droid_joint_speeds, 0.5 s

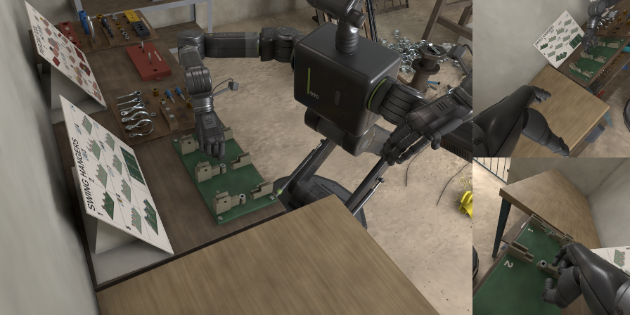R joints 96 46 -77 108 95 -64 -8, 488 -93 56, 0 -1 -100, 37 93 -1, 15, tips 17 26 106, 17 68 108, 6 43 74, -10 40 66, -22 39 60. L joints 127 80 -54 108 114 -109 12, 326 367 311, 0 0 -100, -87 49 0, 96, tips 15 12 123, 21 -106 124, 4 -106 125, -13 -107 122, -28 -104 102. Torso joints 171. Base. Camera 999 546 861, -48 -52 -71, -75 67 2

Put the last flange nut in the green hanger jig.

[0.06, 0.23, -0.02, 0.27, -0.42, -0.03, 0.86, 0.85, 0.000, 0.000, 0.000, 0.000, 0.000, 0.000, 0.000, 0.000, 0.000, 0.000, 0.000, 0.000, 0.000, 0.000, 0.000, 0.00, 0.00, 0.00, 0.00, 0.00, 0.00, 0.00, 0.00, 0.000, 0.000, 0.000, 0.000, 0.000, 0.000, 0.000, 0.000, 0.000, 0.000, 0.000, 0.000, 0.000, 0.000, 0.000, 0.000, 0.000, 0.000, 0.000]
